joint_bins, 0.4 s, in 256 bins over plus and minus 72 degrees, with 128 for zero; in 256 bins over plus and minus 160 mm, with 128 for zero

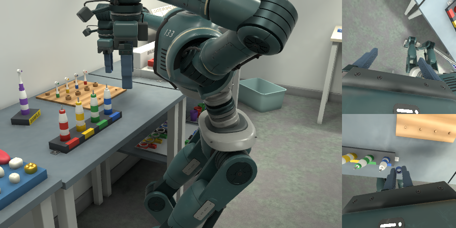R joints 90 62 -75 131 -80 101 81, 329 -222 983, 0 -1 -100, -18 -98 1, 17. L joints 32 121 4 127 135 -102 34, 233 345 1138, 0 0 -100, 0 -100 0, 110. Torso joints 350. Base. Camera 199 1117 1381, -7 -91 -40, -100 8 1

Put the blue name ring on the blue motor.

126 108 124 124 123 125 144 30 128 128 128 128 128 128 128 255 128 128 128 128
